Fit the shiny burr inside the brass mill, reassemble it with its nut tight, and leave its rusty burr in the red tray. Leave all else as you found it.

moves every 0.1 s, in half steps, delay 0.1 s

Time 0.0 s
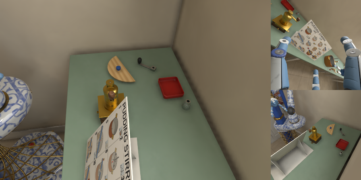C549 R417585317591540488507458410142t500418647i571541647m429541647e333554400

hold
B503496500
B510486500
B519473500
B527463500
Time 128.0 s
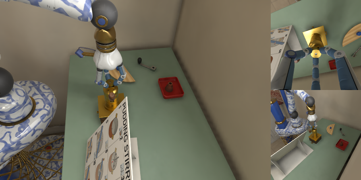C549 R483627364500600500582499557023t500480646i517509646m483509646e404549365

R501500502500616500500
R501500502502618499500
R500498500502618499500
R501498502500618500500
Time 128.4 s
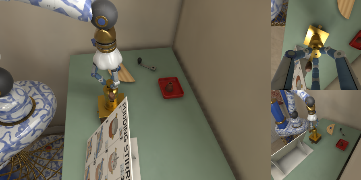C549 R483627364500600500599500485023t500480646i517510646m483509646e404549366

R501500502500618500500
R501500502500616500500
R501498502502618499500
R501498502501618497500
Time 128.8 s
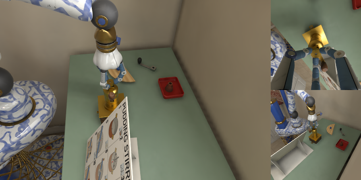C549 R483628364500600501543501410023t500480646i517510646m483509646e404549367

R501500502499620498500
R501500502500616500500
R502498499500618500500
R502498499500616500500
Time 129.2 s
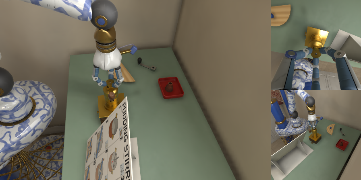C549 R483628364500600500470500405023t500480646i517510646m483509646e404549368

R500500500499618498500
R500498500499604498500
R500498500500580500500i485491492m516492492
R502500499502548499500t500506498i492496497m508496497
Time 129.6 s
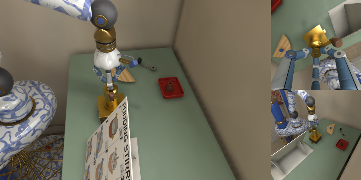C549 R483628364500600500413500450023t500480646i517510646m483509646e404549369

R500498500500516500500t500499500i499500500m500499500
R500498500500500500500i500501500m499500500
Rt500499500i501501500m498500500
Rt500498499i501501499m498501499
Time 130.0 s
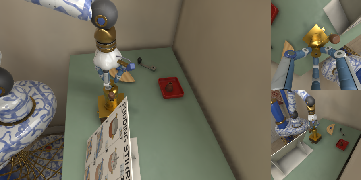C549 R483627364500600501410500456027t500479646i519511647m481510647e404549369

Rt500497499i502501499m497501499
Ri502501499
Rt500498500i502501500m498501500
R500500500500484500500t500499501m498501501
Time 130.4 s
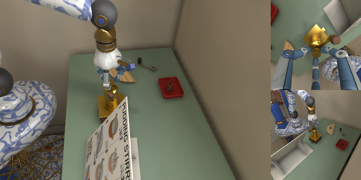C549 R483627364500600500411501455032t500476645i521512646m479511646e404549369

R500500500500460500500t500499501i502501501m499501501
R500500500500430500500t500499501m499501501
R500500500500404500500m499501500
R499500498498390501500t500499500
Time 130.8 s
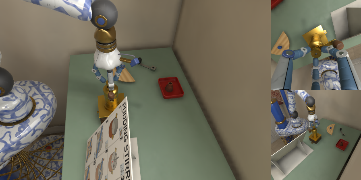C549 R483628364500600501440501420035t500475647i522513647m478512647e404549369

R500500500498384501500
R500500500500382500500
R500498500500382500500
R500498500500382500500
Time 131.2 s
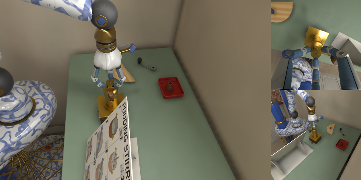C549 R483627364501600500522500402036t500474646i522513647m477513646e404549368

R500500500500384500500
R500500500500382500500
R500500500498382501500
R500498500498384501500
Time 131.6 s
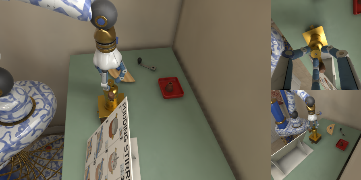C549 R483627364501600500588499453036t500474646i522513647m477513646e404549367

R500498500500384500500
R500500500500384500500
R500500500498384501500
R500500500498384501500
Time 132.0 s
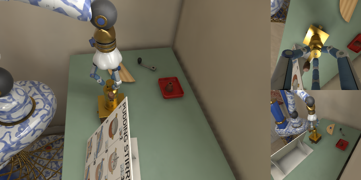C549 R483627364501600500593499536036t500474646i522513647m477513646e404549366

R499500498500384500500
R500500500500382500500
R500498500498382501500
R500500500498382501500
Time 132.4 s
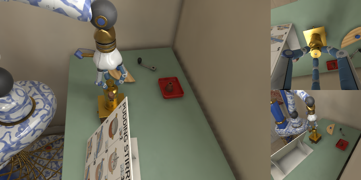C549 R483627364501600500535500594036t500474646i522513647m477513646e404549365

R500500500500382500500
R500500500500384500500
R500498500500384500500i499500500
R500498500498396501500t500505500i496498500m504498500
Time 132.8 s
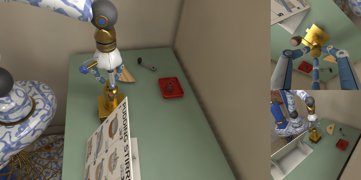C549 R483627364500600501451500587036t500474646i522513647m477513646e404549364

R500500500500420500500
R500500500500450500500i496497500
R500500500t500505500i496497500m504498500
R500500500499496498500t500505500i500499500m504498500
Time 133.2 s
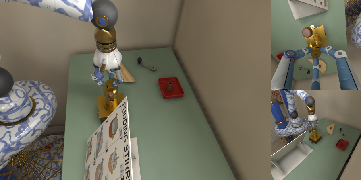C549 R483627364500600500421500561027t500479647i519511647m481511646e404549364

Rt500499500m504498500
R500500500500514500500t500503499i495497498m503498499
R500502500501538502500t500508496i488493494m509495495
R500500500500566500500t500512495i484492493m512493494
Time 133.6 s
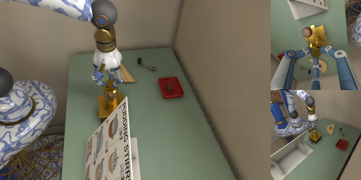C549 R483627364500600500433500574024t500480646i518510647m483510646e404549364

R500500500500592500500
R500500500500608500500m511492494
R500500500500610500500t500512495i484492492m513490493
R500500500502612499500t500513494i482490491m515489491
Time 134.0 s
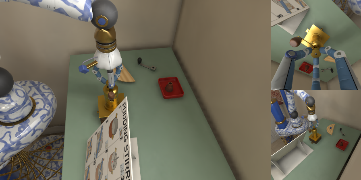C549 R483627364500600500494500600023t500481646i517510647m484510646e404549365

R500500500502612499500t500514494i482490490
R500500500500612500500
R500500500500612500500
R500500500500612500500
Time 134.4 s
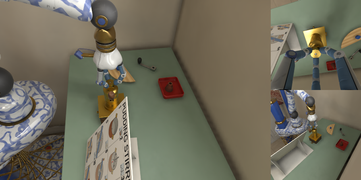C549 R483628364501600500569500572023t500481646i517510646m483510646e404549366

R500500500502612499500
R500500500502612499500
R500498500502612499500
R500500500500612500500
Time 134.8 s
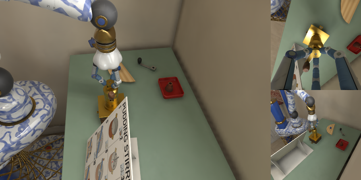C549 R483628364501600500600499499023t500481646i517510646m483510646e404549366

R500500500500614500500
R500500500500614500500m515488491
R500500500502612499500
R500500500502612499500
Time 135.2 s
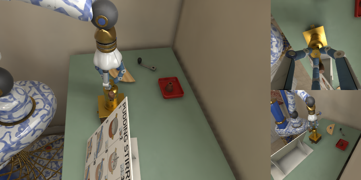C549 R483628364500600501558500419023t500481646i517510646m483510646e404549367

R500500500500614500500
R501500502500612500500
R501500502499612498500
R500500500499606498500
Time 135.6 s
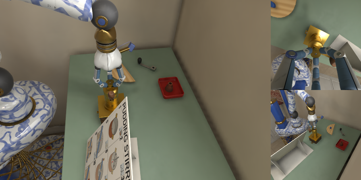C549 R483628364500600500490500400023t500481646i517510646m483510646e404549368

R501500502500598500500
R501500502500578500500t500512495i485492493m512488493
R500498500500558500500t500510496i486494494m509488494
R501498502500546500500t500512494i484494492m511486492
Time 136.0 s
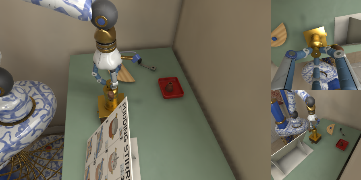C549 R483628364500600500434500425023t500481647i519508647m485512646e404549369

R503500501500544500500t500513494i481494491m512485491
R502500499499542498500t500514493i479494490m512483490
R502498499499540498500t500513494i481493491m512485491e497500493
R500498500502526499500t500506497i490497496m506493496
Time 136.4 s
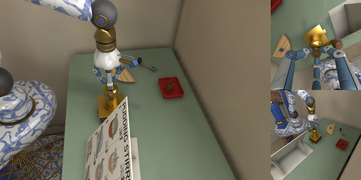C549 R483628364501600500415500447023t500481646i519508647m486513646e404549369

R502498499502508499500t500499500i500501500m499499500
R502500499500498500500i501501500m498499500
Rt500499500i501502500m498499500
Rt500498500i502502500m498499500
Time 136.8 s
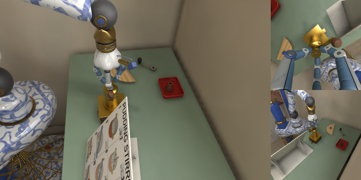C549 R483628364501600500415501447027t500479647i520509647m484515646e404549368

Rt500497500i503502500m497500500
Rt500495500i503503500m494499500
Ri502503500m493499500
R500498500500494500500t500498500m496499500
R498498501500474500500
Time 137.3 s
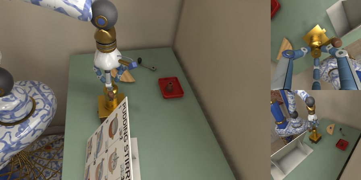C549 R484628364501600500415501447036t500474647i523512647m478514646e404549368

R498500501500450500500i500501500m500499500
R500500500498420501500
R500500500498404501500t500503500i496499500m502498500
R500500500500416500500t500505500i495498500m503498500
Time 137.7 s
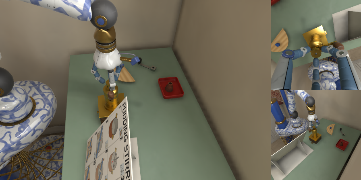C549 R483628364500600500447500415036t500474647i523513647m477513646e404549368

R498500501500438500500t500505500i495497500m504498500
R500498500500468500500t500505500i495497500m504498500
R500498500t500505500i495497500m504498500
R500500500t500501500i499499499m504498500
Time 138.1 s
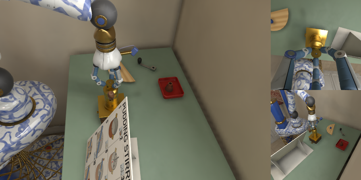C549 R483627364501600500482500402027t500479647i518511647m481511646e404549367

R500500500500504500500t500505497i493495496m506497497
R500500500500514500500t500513494i483490490m515491492
R500500500500526500500t500520490i474485484m523487486
R500500500500532500500t500520489i474485483m523486485
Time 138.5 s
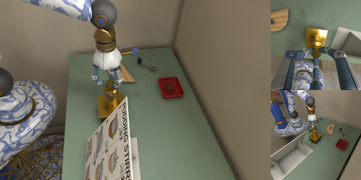C549 R483628364501600500475500403023t500481646i518510647m483510646e404549367

R500498500500536500500t500519490i473486483
R502498499500538500500m520486486
R502498499500540500500i472489484m519484487
R499498498500540500500m518483487
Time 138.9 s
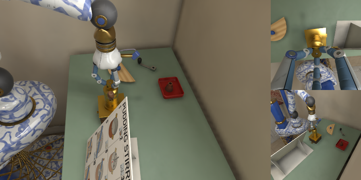C549 R483628364500600500448500415022t500482646i519506646m486513645e404549368

R498498501500538500500i471492484m518481486
R498498501500538500500
R498498501500538500500i471496484m516478486
R498498501500536500500i470498485m516477486
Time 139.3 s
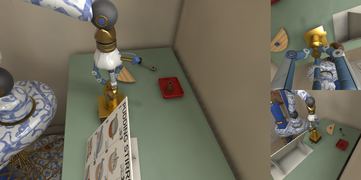C549 R484628364500600500426500433021t500482646i518503646m487515645e404549368

R498498501500530500500i470500485m515475486
R496498501500518500500i469501485m514474486
Ri469502485m514473485
Rt501519490i469503485m513472485
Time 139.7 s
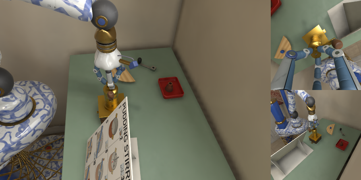C549 R484628364501600500418501443021t500482646i518502646m487515645e404549368

hold
Rt501513493i477499489m513481489
Rt500504498i493500498m503494498
Rt500499500i501500500m500501500
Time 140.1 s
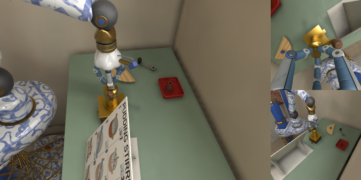C549 R484628364501600500418501443022t500482646i518502646m487515645e404549368

Rt500499500i501501500m499501500
Rt500499500i500502500m498501500
Rt500498500i500503500m497501500
Rt500495500i503506500m495501501
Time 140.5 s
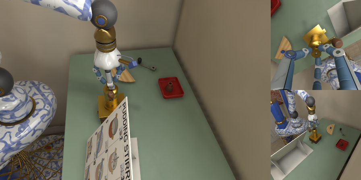C549 R483628364500600500417500444027t500479646i522502646m485516645e404549368

Rt500495500i504507500m494499501
Ri503508500m495497501
Ri500507500m496497500
R502496499i498504500m497498500
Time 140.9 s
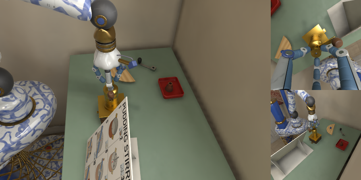C549 R483628364500600500417500444036t500474646i525511646m479514646e404549368

R500486500
R500472500
R500454500500496496500
R498440501501490491500t500496500i503502500m496502500
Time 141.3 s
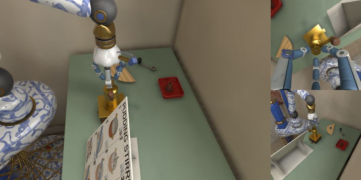C549 R483622364502600500418501443036t500474646i523513646m478513646e402549368

R491432499499478481500t500490500i508505500m491505500
R482430498497468471500t500485500i513508500m487507500
R461440498494464464500t500485500i514508500m486508500
R442452499492462462500
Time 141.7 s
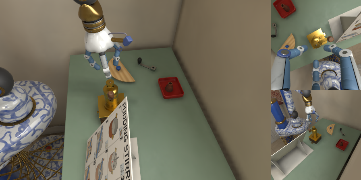C549 R480608364521598500433515427062t500460646i534519646m466520646e386546359

R431466499491464465500
R435476500491470471500m498501500
R452486499493480481500
R470492499496488489500
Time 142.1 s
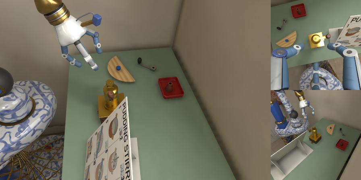C549 R467603364542591501455522414073t500456646i539522646m461523646e363550346

hold
hold
R503500501500500500500
hold
